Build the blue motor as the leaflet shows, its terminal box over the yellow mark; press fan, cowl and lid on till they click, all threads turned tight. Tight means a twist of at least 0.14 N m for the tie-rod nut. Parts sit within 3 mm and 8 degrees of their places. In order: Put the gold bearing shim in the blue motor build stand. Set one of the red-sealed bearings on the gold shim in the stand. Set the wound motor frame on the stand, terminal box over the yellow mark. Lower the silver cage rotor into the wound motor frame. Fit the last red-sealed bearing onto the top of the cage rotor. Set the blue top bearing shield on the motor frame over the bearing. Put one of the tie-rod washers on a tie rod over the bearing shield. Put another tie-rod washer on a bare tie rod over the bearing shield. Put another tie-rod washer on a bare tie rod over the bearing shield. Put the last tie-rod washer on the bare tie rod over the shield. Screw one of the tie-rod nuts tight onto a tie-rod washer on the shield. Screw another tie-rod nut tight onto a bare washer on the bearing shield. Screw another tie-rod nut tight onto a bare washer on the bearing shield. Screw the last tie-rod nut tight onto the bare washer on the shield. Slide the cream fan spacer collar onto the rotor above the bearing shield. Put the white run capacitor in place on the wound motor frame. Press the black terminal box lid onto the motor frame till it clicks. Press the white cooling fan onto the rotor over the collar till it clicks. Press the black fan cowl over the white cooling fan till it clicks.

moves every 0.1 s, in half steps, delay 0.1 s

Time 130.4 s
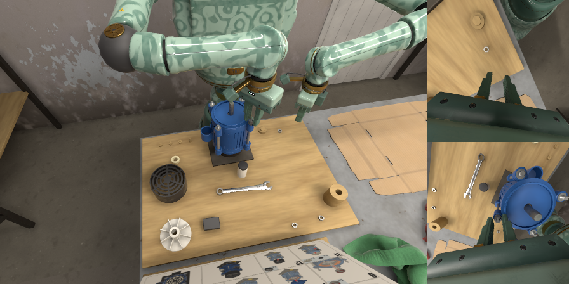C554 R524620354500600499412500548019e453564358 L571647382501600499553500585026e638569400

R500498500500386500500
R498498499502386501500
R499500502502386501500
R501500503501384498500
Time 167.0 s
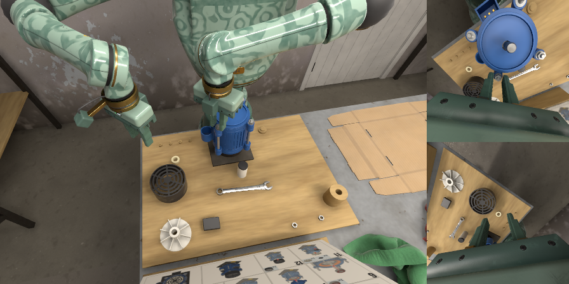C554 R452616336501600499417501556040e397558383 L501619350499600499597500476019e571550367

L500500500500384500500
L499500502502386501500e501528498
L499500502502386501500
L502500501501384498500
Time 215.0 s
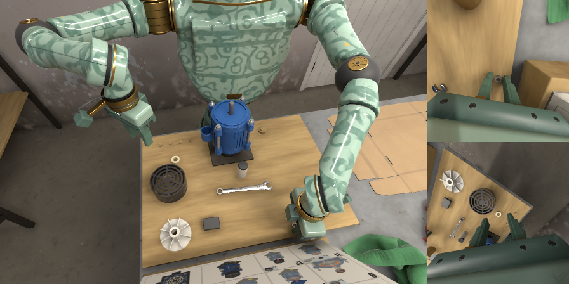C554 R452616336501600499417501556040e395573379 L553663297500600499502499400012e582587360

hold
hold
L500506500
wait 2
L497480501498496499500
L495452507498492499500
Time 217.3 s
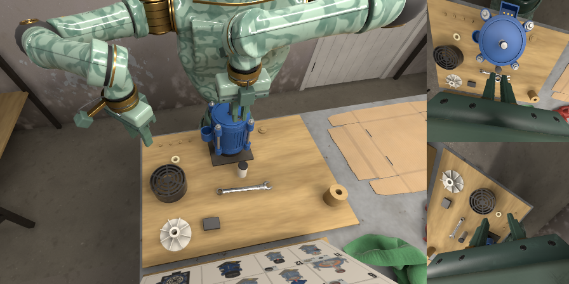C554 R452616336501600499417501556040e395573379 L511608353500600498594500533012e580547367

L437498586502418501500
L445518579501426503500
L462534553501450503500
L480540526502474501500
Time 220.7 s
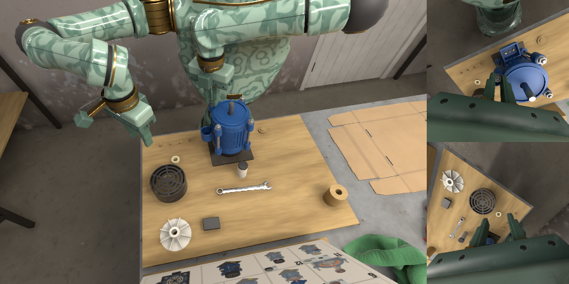C554 R452616336501600499417501556040e395573379 L497620374500600499579499439012e567550366

L498500504500606500500
L498500504500608500500
L498500504500608500500
L498500504500606500500
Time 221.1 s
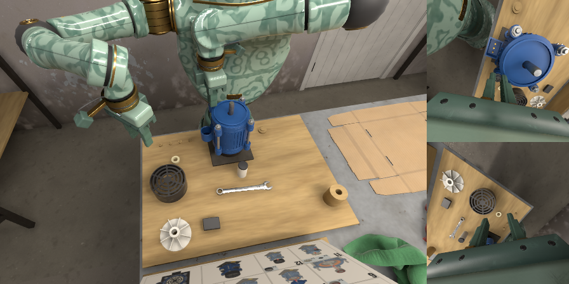C554 R452616336501600499417501556040e395573379 L497620374500600498510498401012e567549366

L498500504500606500500
L498500504500608500500
L498500504501608498500
L498500506501606498500
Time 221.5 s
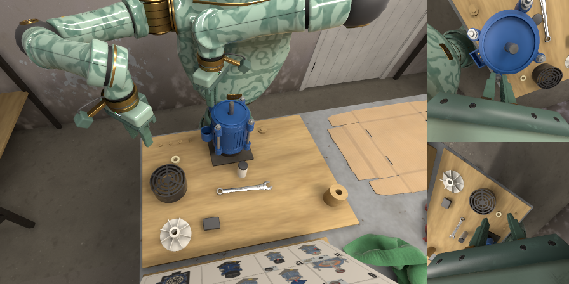C554 R452616336501600499417501556040e395573379 L497620373499600498435498424012e567548367

L498500506500606500500
L499500506500606500500
L499500506500608500500
L500500504500608500500
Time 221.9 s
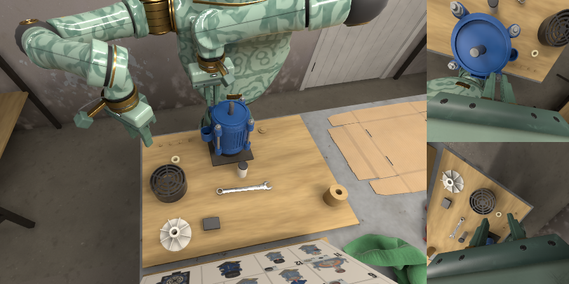C554 R452616336501600499417501556040e395573379 L497620373500600498400500494012e567547367

L500500504500608500500
L500500504500600500500
L500500504502562501500
L500500504502522501500
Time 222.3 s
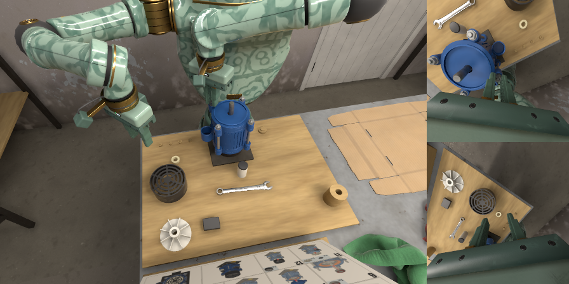C554 R452616336501600499417501556040e395573379 L497620373500600498422501563012e567547367

hold
hold
L500500504502500501510
L500500504502500501507
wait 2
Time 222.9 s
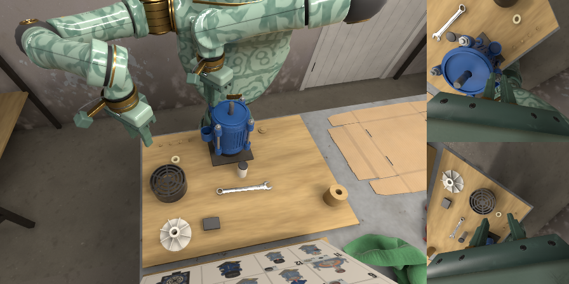C554 R452616336501600499417501556040e395573379 L497620373500600498425501567012e567547367

hold
hold
L501500503500472500500
L501498503500426500500
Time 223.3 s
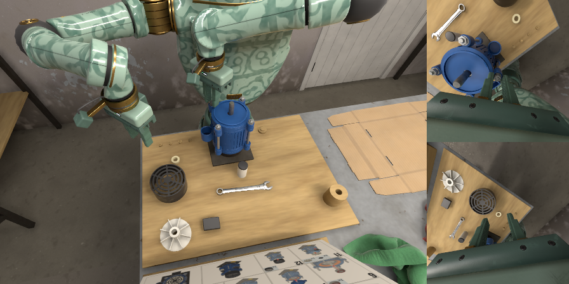C554 R452616336501600499417501556040e395573379 L497620374499600498424501565019e567547367

L499498502502396501500
L500498500502386501500
L500498500500384500500
L500498500499384502500
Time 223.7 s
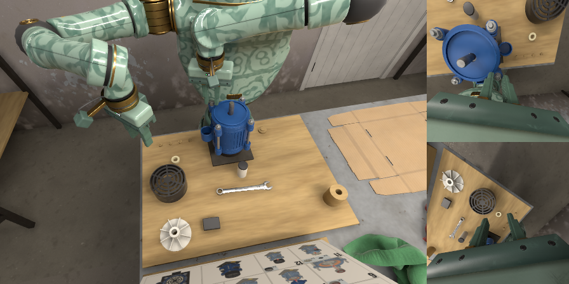C554 R452616336501600499417501556040e395573379 L497620374500600499400500493019e567547367

L499498502499384502500
L502498501501386503500
L500500500502386501500
L500500500500384500500
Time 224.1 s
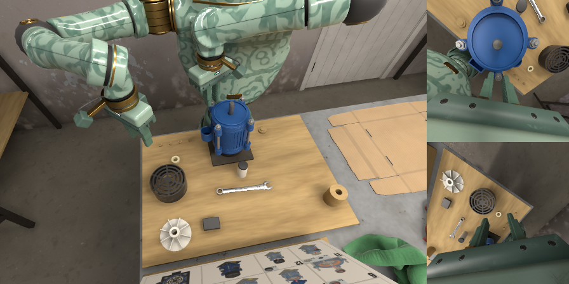C554 R452616336501600499417501556040e395573379 L497620374500600499450499413019e567548367

L499500502500384500500
L501498503499386502500
L502498501499384502500
L502500501500384500500
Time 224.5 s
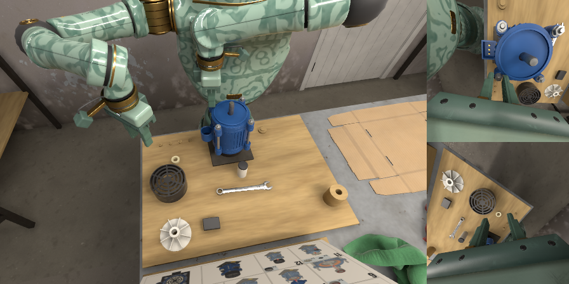C554 R452616336501600499417501556040e395573379 L497620374499600498524498403019e567548366

L499500502502386501500
L499500502502386501500
L500500500500384500500e502512494
L500498500500384500500
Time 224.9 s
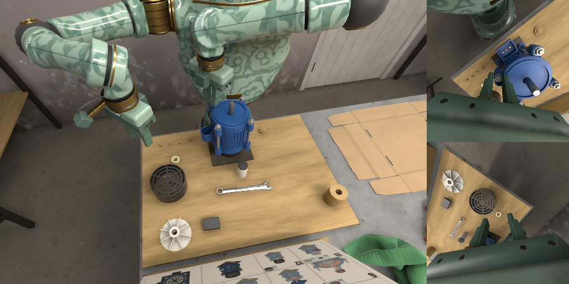C554 R452616336501600499417501556040e395573379 L497620374500600499590500456019e567550366

L499498502500384500500
L501500503500386500500
L501500503500386500500
L502500501500384500500
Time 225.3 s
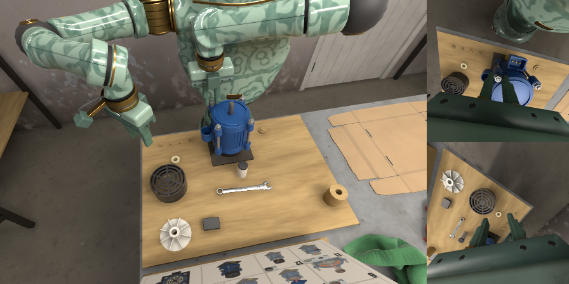C554 R452616336501600499417501556040e395573379 L497620374500600499592501540019e568552365

L500500500499384502500
L500500500499384502500
L500500500500410500500
L500502500500458500500
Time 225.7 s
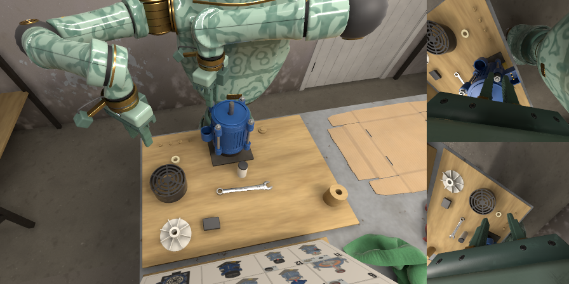C554 R452616336501600499417501556040e395573379 L497620374500600498530502595019e568554364

L499502502500490500481
L501500503
hold
hold
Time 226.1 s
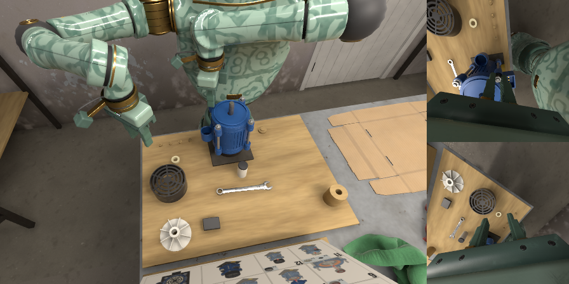C554 R452616336501600499417501556040e395573379 L497620374500600498519502598012e568554364

L501498503500526500500
L501498503500574500500
L501498503501606498500
L501498503501614498500
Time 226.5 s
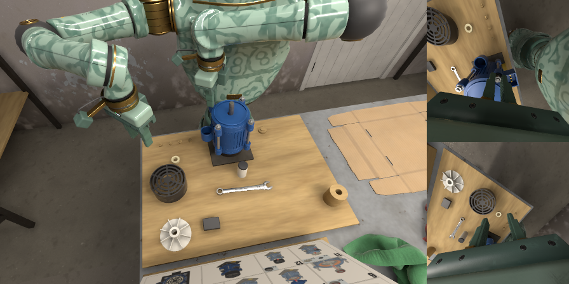C554 R452616336501600499417501556040e395573379 L497620374499600498553502585012e568553365

L501498503500614500500
L501498503498616499500
L501498503498616499500
L499498502500614500500
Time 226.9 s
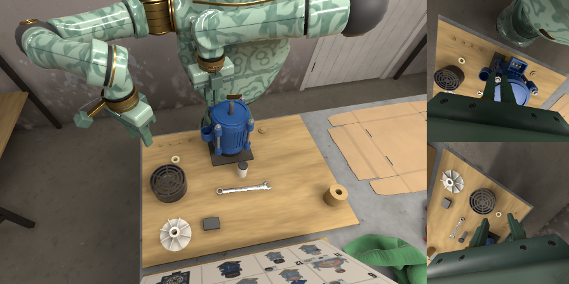C554 R452616336501600499417501556040e395573379 L497620374500600498599501514012e568551365

L499498502500616500500
L499498502500618500500
L499500502501616503500
L497500501501616503500
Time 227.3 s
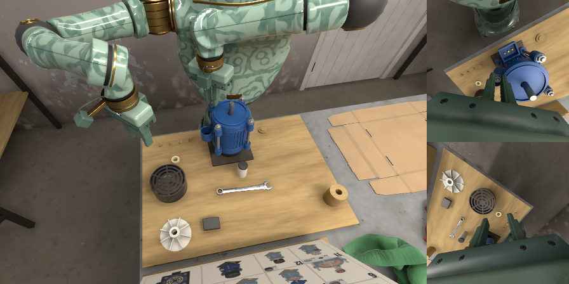C554 R452616336501600499417501556040e395573379 L497620374501600498575498434012e567549366

L497500501502616501500
L497500503500616500500
L497500503501616503500
L497500503502616501500
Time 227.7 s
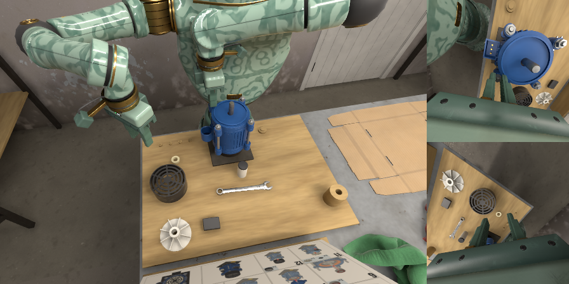C554 R453616336501600499417501556040e395573379 L497620374500600498486498401012e567548367

L497500503500616500500
L498500506500616500500
L498500506500616500500
L498500506500616500500
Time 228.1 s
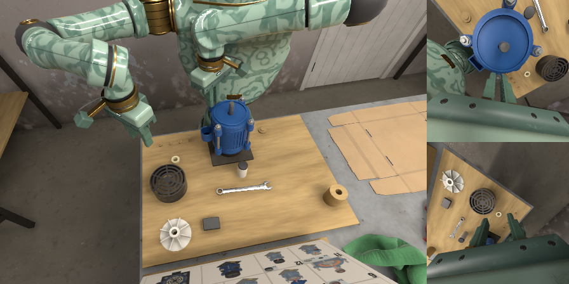C554 R452616336501600500417501556040e395573379 L497620373500600498422499438012e567547367

L498500506500616500500
L498498506501616498500
L499498506501616498500
L499500506502616501500
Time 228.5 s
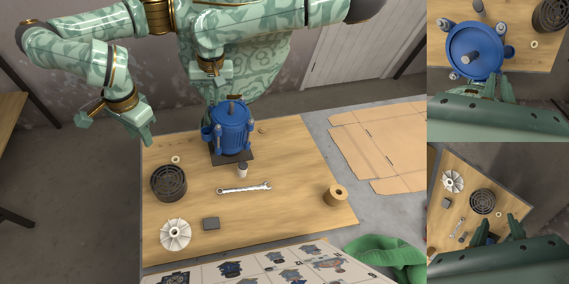C554 R452616336501600499417501556040e395573379 L497620373501600498402501520012e566546368

L499500506502590501500
L500500504502544501500
hold
hold
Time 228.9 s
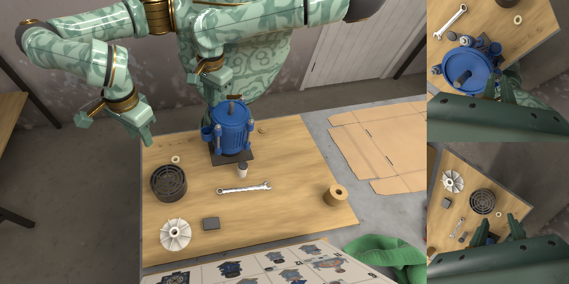C554 R452616336501600499417501556040e395573379 L497620373500600497425502566012e566546368

L500500504502500501510
L500500504502500501507
hold
hold
hold
